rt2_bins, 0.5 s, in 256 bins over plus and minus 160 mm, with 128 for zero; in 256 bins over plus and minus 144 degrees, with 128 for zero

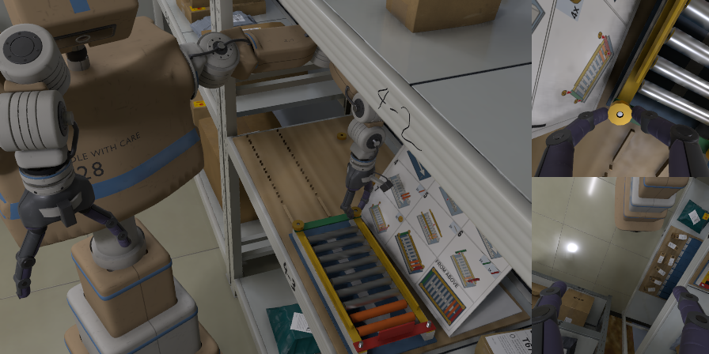R 368 -179 453, 0 0 -100, 0 100 0, 126, tips 0 -74 146, 0 74 147. L 258 531 65, 0 0 -100, 15 -99 0, 25, tips 0 21 146, 0 -21 146. Base. Camera 946 -302 1046, -60 48 -64, 62 79 0

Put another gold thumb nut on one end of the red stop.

0 128 128 128 128 128 128 0 128 128 128 128 128 128 128 128 128 128 128 128 177 128 134 128 128 123 128 128 128 128
